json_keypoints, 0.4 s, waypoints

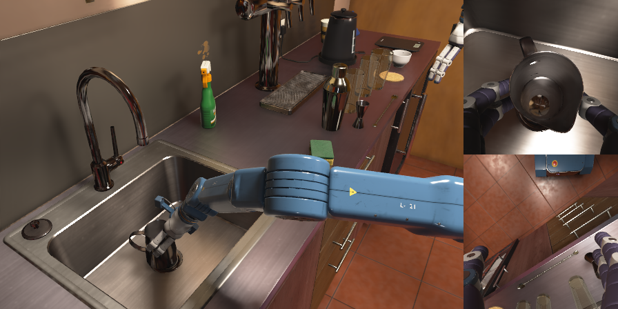R 546 -225 1132, 0 0 -100, 0 100 0, 126, tips 0 -75 146, 12 74 147, -12 74 147. L 543 691 822, 42 43 -80, 71 -71 0, 68, tips 0 47 145, 12 -39 147, -12 -37 147. Camera -187 785 1566, 77 -31 -56, -38 -92 -1
{"right": {"points": [546.8, -225.5, 1252.1, 546.4, -298.5, 1132.1, 546.4, -152.4, 1132.1], "thumb": [0.0, -74.9, 145.6], "index": [11.5, 73.6, 146.7], "middle": [-11.5, 73.6, 146.7]}, "left": {"points": [492.6, 640.0, 917.5, 574.4, 660.4, 821.5, 512.2, 722.4, 821.8], "thumb": [0.0, 47.2, 145.4], "index": [11.5, -38.6, 146.9], "middle": [-11.5, -36.9, 146.8]}}

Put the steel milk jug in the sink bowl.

{"right": {"points": [546.9, -225.1, 1252.2, 546.7, -298.1, 1132.2, 546.7, -152.0, 1132.2]}, "left": {"points": [492.4, 639.8, 915.8, 585.5, 648.6, 819.6, 500.5, 733.4, 820.0], "thumb": [0.0, 61.8, 145.3], "index": [11.5, -56.8, 146.8], "middle": [-11.5, -57.2, 146.7]}}
